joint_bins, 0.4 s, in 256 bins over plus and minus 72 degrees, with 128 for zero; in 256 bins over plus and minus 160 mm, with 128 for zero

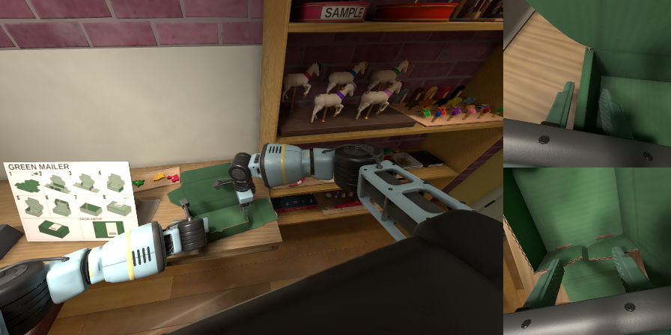R joints 89 23 -98 80 79 -74 -31, 508 -114 72, 2 1 -100, 100 1 2, 63. L joints 73 21 -97 94 15 -81 82, 523 97 36, 68 17 -71, -1 -97 -24, 33. Torso joints 497. Base. Camera 119 -26 629, 71 -23 -66, -30 -95 0

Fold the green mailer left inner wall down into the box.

128 128 128 127 128 128 127 148 125 128 128 124 125 133 130 74 128 128 128 128
